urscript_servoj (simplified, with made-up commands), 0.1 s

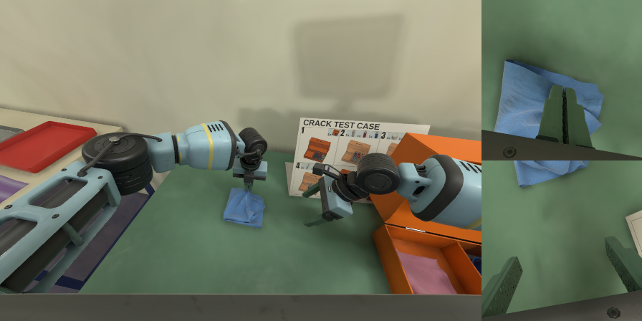R joints 93 65 -89 124 87 -59 -20, 403 -207 100, 11 42 -90, 97 -23 1, 90. L joints 102 1 -101 67 -91 78 -122, 516 -29 55, 0 1 -100, -14 -99 -1, 2. Torso joints 476. Base. Head 0 44. Camera 147 0 550, 72 0 -70, 0 -100 0
right: servoj([1.6264, 1.1370, -1.5524, 2.1607, 1.5162, -1.0314, -0.3525])
right: rq_move(47)
left: servoj([1.7736, 0.0235, -1.7638, 1.1657, -1.5828, 1.3647, -2.1304])
left: rq_move(250)
set_torso([0.476])
set_base([0.000, 0.000, 0.0000])
set_head([0.0014, 0.7687])

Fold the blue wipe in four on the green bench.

left: servoj([1.7553, -0.0132, -1.7712, 1.1384, -1.5925, 1.3537, -2.1615])
left: rq_move(255)
set_head([0.0014, 0.7702])
